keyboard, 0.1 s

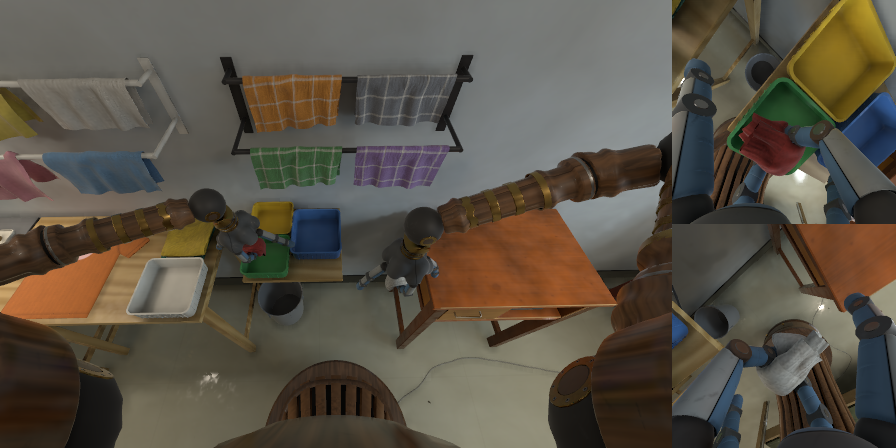R 187 739 319, 0 100 0, 17 0 -99, 10, tips 0 -16 175, 115 0 177, 0 13 174, -116 0 177. L -271 766 453, 14 97 18, 1 -18 98, 11, tips 0 9 176, 129 0 171, 0 -21 175, -124 0 174. Base. Head 0 55. Camera 860, 0 82 58, 100 0 0

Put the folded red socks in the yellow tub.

R> x10 L> d2 f1 w13 x11
